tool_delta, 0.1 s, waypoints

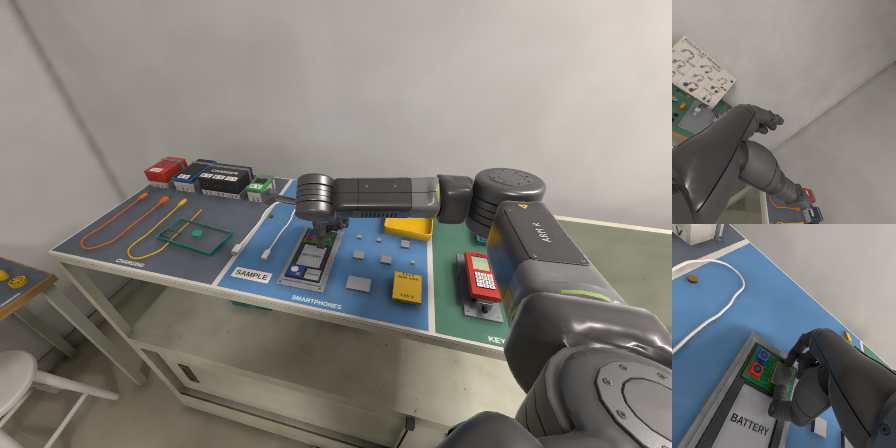R -24 459 517, 0 100 3, 25 -3 97, 16, tips 17 25 107, 17 68 108, 7 45 65, -10 41 58, -22 41 53. L -565 97 60, 9 1 100, 100 4 -9, 96, tips 15 12 123, 21 -106 124, 4 -106 125, -13 -107 122, -28 -104 102. Base. Head -32 39. Camera 473, 0 63 78, 100 0 0

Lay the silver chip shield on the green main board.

R500500494500500500504t500497500i500502500m500500500r500500500l500500500 L500500501500500500500 B500500500 E504500
